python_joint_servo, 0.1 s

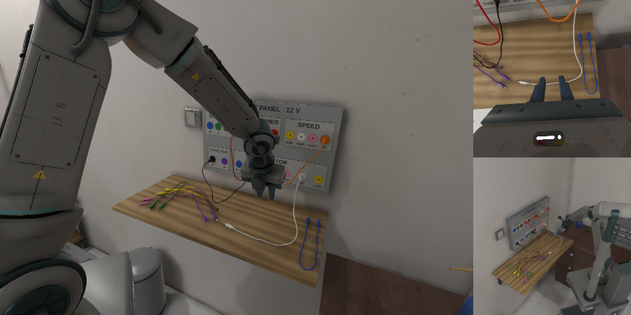R joints -28 17 -17 118 40 26 -59, 552 163 168, 37 29 -88, 62 -79 -1, 26. Torso joints 555. Base. Camera 212 -313 487, 42 84 -34, 90 -44 2
arm.servo_j([-0.485, 0.292, -0.289, 2.052, 0.705, 0.451, -1.022])
arm.gripper.move(0.026)
torso.move(0.555)
base.move(0.000, 0.000, 0.000)

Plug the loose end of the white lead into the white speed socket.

arm.servo_j([-0.672, 0.271, -0.336, 2.102, 0.564, 0.413, -0.773])
